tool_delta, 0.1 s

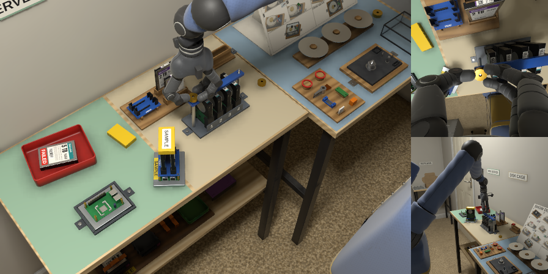R -32 1043 934, 0 100 1, 90 0 44, 14, tips 0 -19 158, 15 17 159, -15 18 160. Camera 1170, 0 79 61, 100 0 0

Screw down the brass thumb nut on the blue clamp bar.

R500500501500500554486t500514492i500489494m500487493
